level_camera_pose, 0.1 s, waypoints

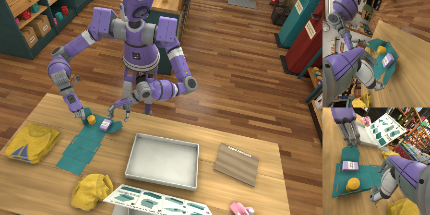R -367 929 683, 4 100 -6, 58 -7 -81, 30, tips 16 16 107, 16 78 107, 6 43 74, -10 40 66. L -162 938 684, -17 84 -51, 97 7 -22, 62, tips 15 -9 125, 21 -85 125, 4 -86 125, -12 -86 122. Base. Camera 1042, 6 77 63, 100 -8 0
R408732421504600494558493419030t500500500i500500500m500500500r500500500 L460734421483584449597507478062t500500500i500500500m500500500r500500500 B500500500

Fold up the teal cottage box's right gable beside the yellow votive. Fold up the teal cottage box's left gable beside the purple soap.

R408733421505600494558493419030t500500499m500501501 L461739424480581445596505472063i500499500 B500501500
